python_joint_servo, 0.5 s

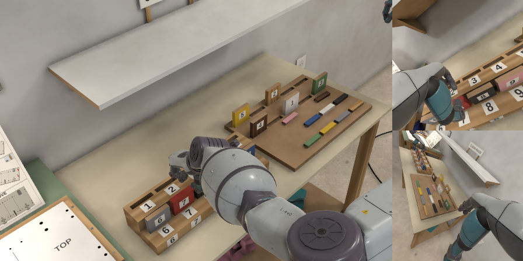R joints 11 62 39 117 88 -87 -19, 507 -531 1081, 0 0 -100, 83 55 0, 119, tips 21 -14 152, 30 130 154, 6 130 155. L joints 92 73 -86 100 57 -41 38, 739 465 880, 3 0 -100, -100 6 -3, 16, tips 24 -33 134, 26 -84 135, 8 -54 93. Torso joints 474. Base. Camera 98 1066 1824, 53 -55 -64, -75 -66 -7
right.servo_j([0.184, 1.088, 0.682, 2.051, 1.535, -1.525, -0.340])
right.gripper.move(0.119)
right.move_thumb(0.021, -0.014, 0.152)
right.move_index(0.030, 0.130, 0.154)
right.move_middle(0.006, 0.130, 0.155)
left.servo_j([1.609, 1.274, -1.494, 1.743, 0.999, -0.724, 0.656])
left.gripper.move(0.016)
left.move_thumb(0.024, -0.033, 0.134)
left.move_index(0.026, -0.084, 0.135)
left.move_middle(0.008, -0.054, 0.093)
torso.move(0.474)
base.move(0.000, 0.000, 0.000)

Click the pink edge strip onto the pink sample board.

right.servo_j([0.184, 1.089, 0.683, 2.051, 1.536, -1.526, -0.340])
left.servo_j([1.630, 1.123, -1.502, 1.907, 0.791, -0.939, 0.967])
left.move_thumb(0.024, -0.032, 0.134)
left.move_index(0.026, -0.083, 0.135)
left.move_middle(0.008, -0.054, 0.092)
